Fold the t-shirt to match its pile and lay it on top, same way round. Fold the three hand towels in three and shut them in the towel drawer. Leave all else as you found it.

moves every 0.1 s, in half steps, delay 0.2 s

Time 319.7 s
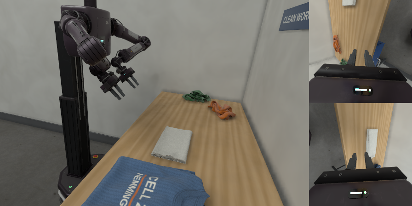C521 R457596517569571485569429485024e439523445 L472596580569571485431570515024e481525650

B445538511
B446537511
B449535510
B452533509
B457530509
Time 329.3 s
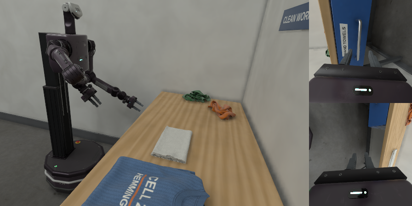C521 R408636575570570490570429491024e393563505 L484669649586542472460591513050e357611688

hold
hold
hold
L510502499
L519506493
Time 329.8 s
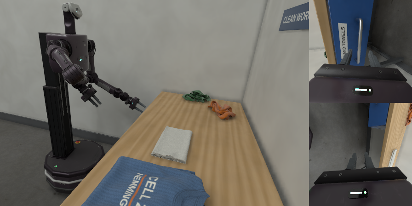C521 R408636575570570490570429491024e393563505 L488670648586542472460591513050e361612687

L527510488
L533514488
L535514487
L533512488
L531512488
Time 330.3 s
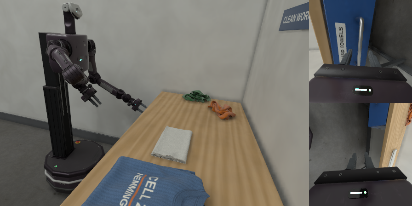C521 R408636575570570490570429491024e393563505 L496673646586542472460591513050e368612684

L529510490
L523508493
L515504494
L505502495
L500498498500500498500
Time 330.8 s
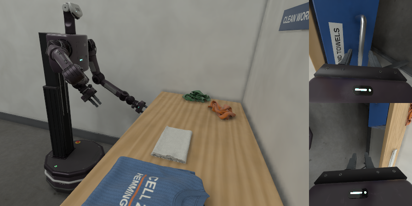C521 R408636575570570490570429491024e393563505 L504677643586542472460591513050e378611679

L498498500
hold
L498498502500500500460
L498498502500500500460
L498500500500500500460
L498500500
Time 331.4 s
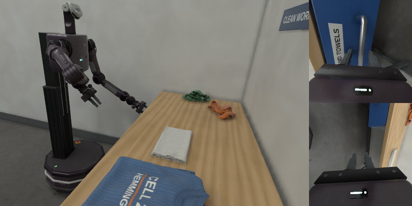C521 R408636575570571491570429491024e393563505 L504677643587542472460591513050e380611679

L498498500500500500464
hold
hold
hold
hold
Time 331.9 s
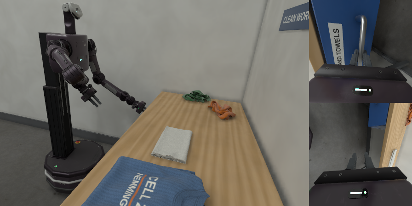C521 R408636575570570491570429491024e393563505 L504677643587542472460591512014e380611679

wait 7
L494498503
L486498504
L477498507
L467498510
L465498511
L465498511
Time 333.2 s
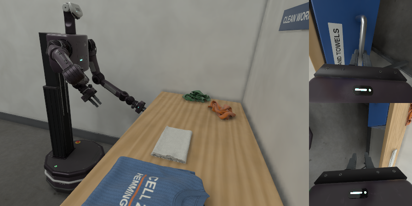C521 R408636575570571490570429491024e393563505 L502677644586542472460591512014e377611680

L467498510
L467498510
L467498510
L467498510502500500500
L467498510
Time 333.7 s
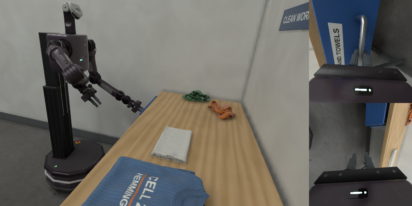C521 R408636575570571491570429491024e393563505 L493677646586542472460591512014e368612684

L467498510
L467498510
L467498510
L467498510
L467498508
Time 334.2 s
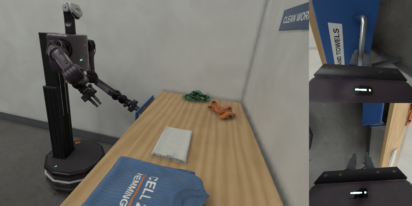C521 R408636575570570491570429491024e393563505 L484677649586542472460591512014e360612687

L467498508
L465498509
L465498509
L467498508
L467498508
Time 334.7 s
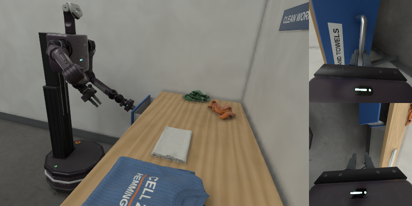C521 R408636575570571490570429491024e393563505 L475677651586542473459591512014e352610690

L465498509
L465498509
L465498509
L467498508
L467498508
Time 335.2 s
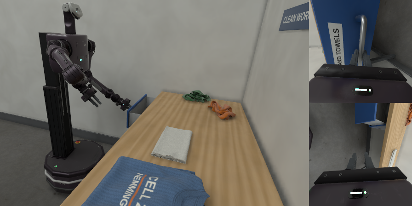C521 R408636575570570490570429491024e393563505 L467677654586543473459591512014e344608693

L467498508
L465498509
L467498508
L469498506
L472498506
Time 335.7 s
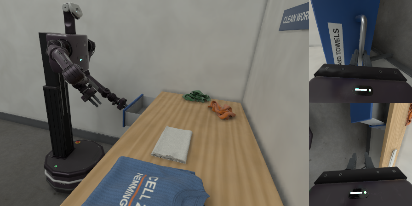C521 R408636575570571490570429491024e393563505 L458677656586543473459590512014e338605696

L478498505
L486498502
hold
hold
L496498499
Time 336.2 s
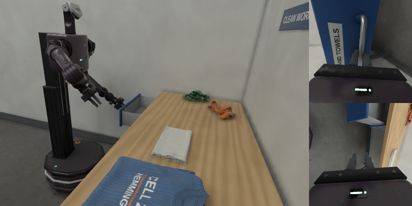C521 R408636576570570490570429491024e393563505 L452677658586543473459591512014e333603698

L492498499
L488498502
L486498502
L486498502
L486498502
L486498502502500500500
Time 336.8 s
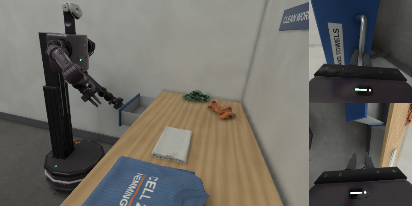C521 R408636575570570490570429491024e393563505 L450677659586543473459591512014e332602698

L486498502
L486500502
L486500502
L486500502
L484500502
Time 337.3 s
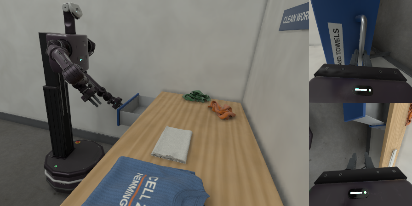C521 R408636576570570490570429491024e393563505 L447677660586543473459591512014e330601699

L484500502
L486500502
L486500502
L486500502
L484500502
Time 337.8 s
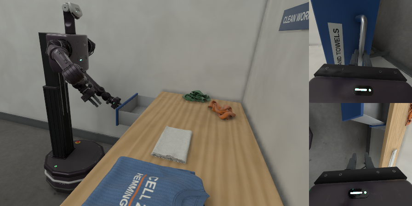C521 R408636576570570490570429491024e393563505 L444677661586543473459591512014e328599700

L484500502500500500500
L486500502
L486500502
L486500502
L484500502
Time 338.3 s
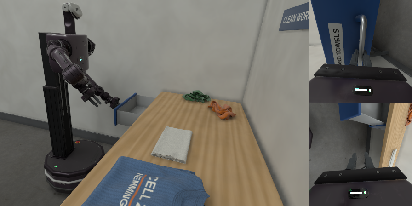C521 R408636575570570490570429491024e393563505 L441677661586543473459591512014e326598700

L484500502
L484500502
L486500502
L486500502
L486500502
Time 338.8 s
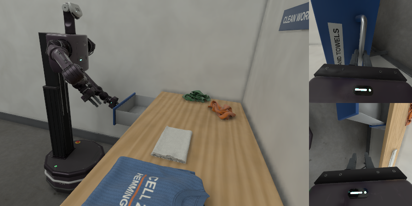C521 R408636575570570490570429491024e393563505 L438677662586542473459591512014e324596701

L484500502500500502500
L484500502
L486500502
L486500502
L484500502
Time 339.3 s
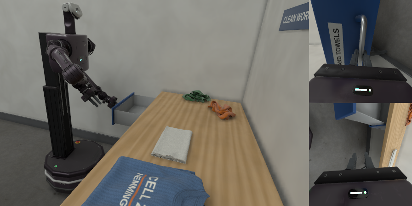C521 R408636576570570490570429491024e393563505 L435677663586543473459590512014e323595702

L484500502
L486500502
L486500502
L484500502
L486500502
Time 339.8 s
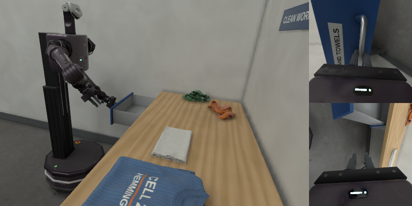C521 R408636576570570490570429491024e393563505 L432677664586543473459590512014e321594702

L490500501
hold
hold
L498500498500498500534
hold
hold
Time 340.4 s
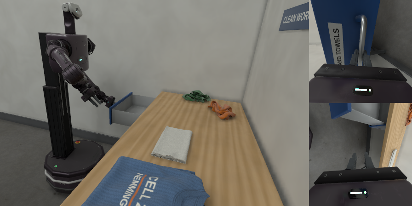C521 R408636575570570490570429491024e393563505 L430677665586543473459590512014e320592703

hold
hold
hold
hold
hold
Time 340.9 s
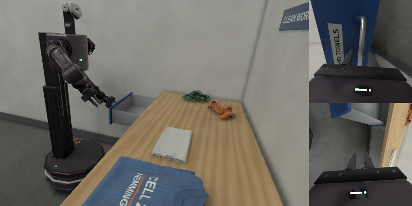C521 R408636575570570490570429491024e393563505 L430677664586543473459590512048e320593702

L490494503
L483490506
L475486509500502500500
L469484512
L469484512
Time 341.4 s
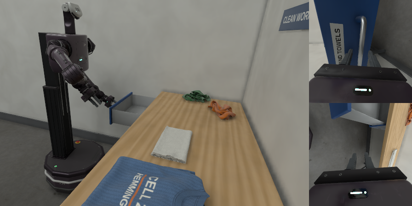C521 R408636575570570490570429491024e393563505 L427675665586543473459590512048e318591703

L473486510
L479488507
L483490506
hold
hold
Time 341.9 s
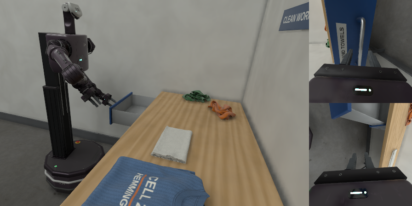C521 R408636575570570490570429491024e393563505 L420672668586543472459590512048e314585706

hold
hold
R498496500 L498496500
R498488500e500490498 L498488500e498490500
R498476500e500476500 L498476500e500478498
R498466500e502464502 L498466500e502466498
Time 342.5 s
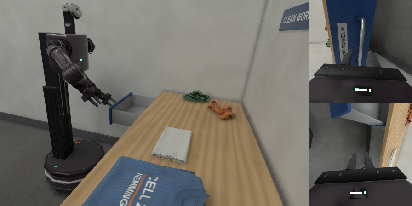C521 R408635575570571490570429491024e393563505 L420671668586543473459590512048e313584706

R498458500e498460498 L498458500e500458500
R498448500e491458493 L498448500e498454502
R498448500e493458493 L498448500e498454502
R498456500e498458498 L498456498e500458500
R500460500e502458502 L500460498e502462500
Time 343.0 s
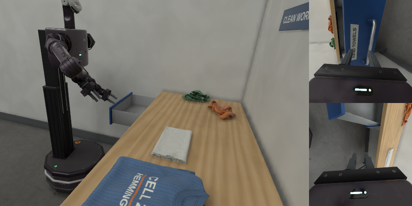C521 R408624576570571491570429491024e392554504 L420659668586543473459590512048e313574706

R500460500e502458500 L500460500e502460500
R498458500e500460500 L498458500e500458500
R498458500e500458500 L498456500e500458500
R498458500e500458500 L498456500e500460500
R498458498e500460498 L498458500e500460500
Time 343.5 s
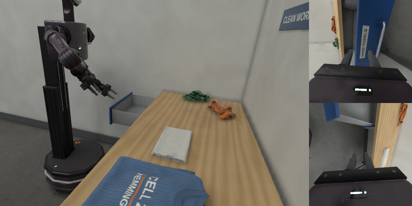C521 R408612576570571490570429491024e392542504 L420648668586543473459590512048e313562706

R498460498e500460500 L498460500e500462500
R498462500e500462500 L500462500e502462500
R498460500e500462502 L500462500e502462500
R498458500e502458502 L498460498e500460500
R498460500e502458500 L498458498e500460500
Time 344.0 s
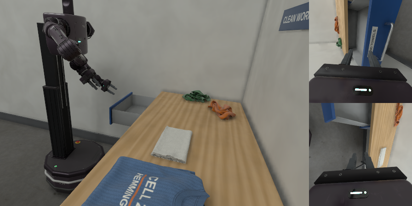C521 R408601575570571491570429491024e392531504 L420637668586543473459590512048e313551706

R498462500e502462502 L498462500e500462498
R498470500e509460507 L498470500e503466496
R498482500e511470509 L498480500e504476498
Le502490500
hold
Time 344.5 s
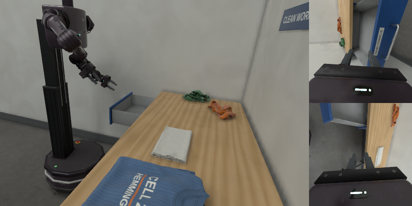C521 R408591575570570490570429491024e393520504 L420627668586543472459590512048e313541706

hold
hold
hold
Le497500494
Le484504472
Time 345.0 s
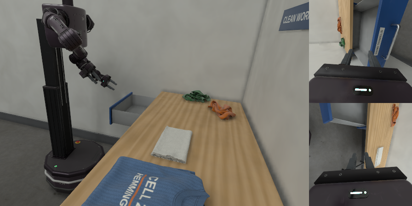C521 R408591576570570490570429491024e394518505 L420627668586543473459590512048e313539706

Le476508451
Le474510443
Le478510440
Le484510436
Le488512435
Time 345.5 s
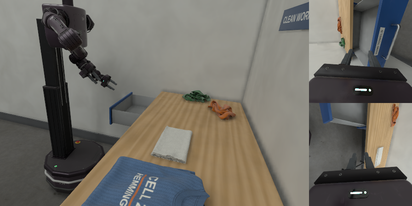C521 R408591576570570490570429491024e394518505 L420627668586543473459590512048e309541697

R500498500500500502524 L500498500498500502500e493510444
R504500499499500506500 L504494499495496509500e495504462
R508504499497498510500 L510490497492490515500
R512508496498496514500 L514490496491486521500
R514508498498496518500 L518488496489484524500
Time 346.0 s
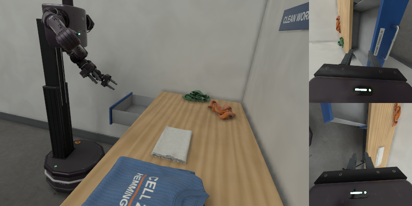C521 R409591575568573490572431491024e392518504 L421626668585546474454589509048e306543682

R514508502496496519500 L518486496487484524500
R514508502496496515500 L516488496487484524500
R512506502498498512500 L514490498490486519500
R513504506500498512500 L514492498490488517500
R513506504498496512500e417554517 L514492496490488517500
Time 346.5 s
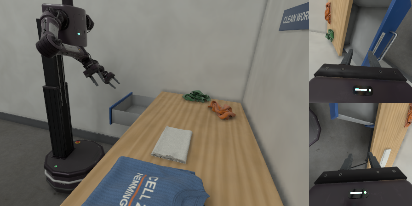C521 R413594575556582489582444496048e371527496 L426623666576562479436576491048e306544676

R517506504498496512500 L516492496490488519500
R518506502498498512500 L518492496489486522500
R517510504496496515500 L520490495489484524500e526524499
R519510506496490517500 L522490495489482524500e530528500
R521512507496484517500 L524492495491480523500e535530489
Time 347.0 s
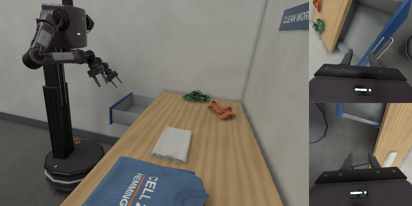C521 R417597575544589489589455500048e346545504 L430621665566573482425561476048e310549674

R522516511496480515500 L524492495493478525500
R524516515496476515500 L526492495495476525500
R526518515496474515500 L528492494495476523500
R527518519498474514500 L527492492495478523500
R525518521498476516500 L527492492495478525500
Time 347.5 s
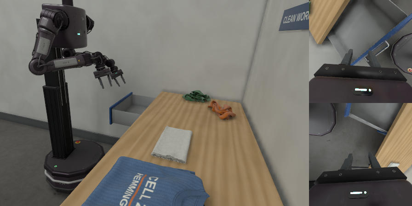C521 R424601578531595492594470518048e334561528 L438619664550586488420541455048e320557670

R523518523498476516500 L527492492495476525500
R521518523496476515500 L527494492495476523500
R517516522498474512500 L529494492495478523500
R515514520500472512500 L531494488495478523500
R513514521499472510500 L531494488495480521500
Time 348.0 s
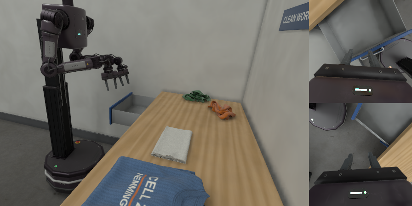C521 R431607584518598496590486541048e339568548 L446618662532595493426520436048e336565667

R513514521503470506500 L531494488496482519500
R512514519504468503500 L532494486498482518500
R511514521504466503500 L534496484498484518500
R509514521504466501500 L536496483496484519500
R509512519504468501500 L538496483496482517500
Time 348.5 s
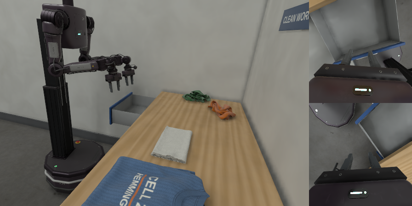C521 R435611590511599501575491566048e345569559 L455617658514599493437504423048e355569666

R508512517504470503500 L536494481498484516500
R504510518504470503500 L534494482498486516500
R502508514502476502500 L528496484498488512500
R501506510502482502500 L521498487499490508500
R499504506502490502500 L509498493501494506500
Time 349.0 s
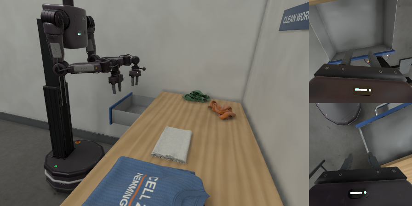C521 R438615595506599508552490585048e348569567 L466616654498600492450492414048e375567664

L502498498
hold
hold
hold
hold
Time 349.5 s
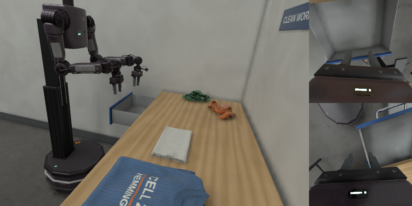C521 R438616596505599509547490588048e350568569 L468616653495600491453490412048e380566663

B501498500
B503494501
B506489502
B509484503
B512478504
B515473504
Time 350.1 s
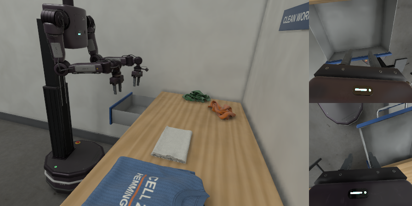C521 R439616594505599509547490588048e351568566 L469616651495599491453490412048e381566661

B517468505
R498498498 B519464506
B522460507
B524457507
B526453508
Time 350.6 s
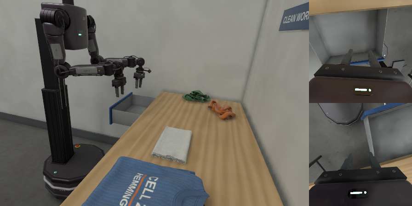C521 R446616579505599509545490589048e358568550 L475616636495600491455490411048e387566645

B528449509
B530446509
B531443509
B532441510
B533440510
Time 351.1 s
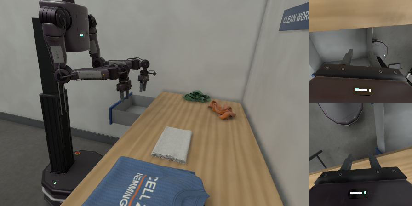C521 R459616554504599509542490590048e372568522 L486616612496600491458490410048e398566618

B534439510
B534438511
B535437511
B535437510
B534437510
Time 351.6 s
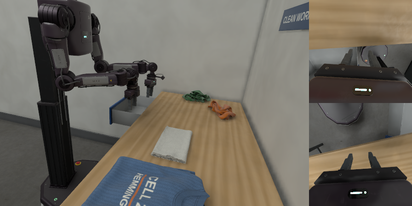C521 R475616523504599510539490592048e390568488 L501616582496600491461490408048e412566585

B534438511
B534440511
B532442510
B530444509
B530445509
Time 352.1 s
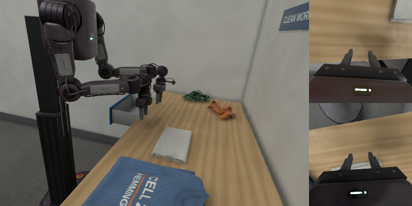C521 R494616492503599510535490593048e410568453 L517616552496600491465490407048e428566551

B528449508
B526452508
B524456508
B522460507
B520464506
